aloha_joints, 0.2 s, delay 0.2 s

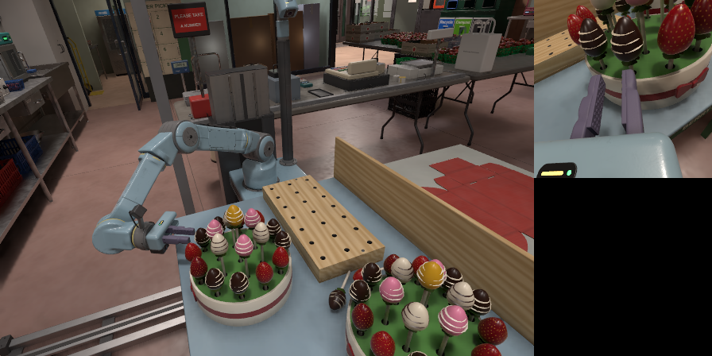R joints 57 59 12 64 24 128 11, 570 -346 97, 49 87 0, 87 -49 0, 20. Torso joints 351. Base. Camera 1153 -314 556, -83 26 -50, 34 94 -7
[0.988, 1.032, 0.205, 1.117, 0.427, 2.230, 0.198, 0.28, 0.351, 0.000, 0.000, 0.000]

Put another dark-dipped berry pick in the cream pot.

[1.115, 0.860, 0.250, 1.342, 0.335, 2.280, 0.119, 0.94, 0.351, 0.000, 0.000, 0.000]
